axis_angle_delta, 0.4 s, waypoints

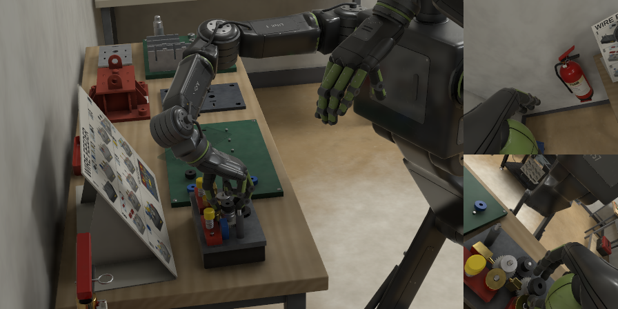R 467 -86 965, 2 3 -100, -98 22 -1, 29, tips 15 25 124, 24 69 126, 6 70 126, -10 41 60, -22 39 56. L 403 212 1278, 0 0 -100, -100 0 0, 96, tips 15 12 123, 21 -106 124, 4 -106 125, -13 -107 122, -28 -104 102. Base. Camera 1109 1028 1766, -45 -76 -47, -85 53 -4

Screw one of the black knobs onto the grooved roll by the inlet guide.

right position: 0.2 0.2 0.0; rotation: -0.01 -0.02 1.00 53.3; gripper: 2.9; thumb: 0.0 0.1 0.0; index: 0.0 0.0 0.0; middle: 0.0 0.0 0.0; ring: 0.1 -0.1 0.4; little: 0.0 0.0 0.3
left position: 0.0 -0.1 0.0; rotation: 0.21 -0.95 -0.23 0.1
base: 0.0 0.0 0.0
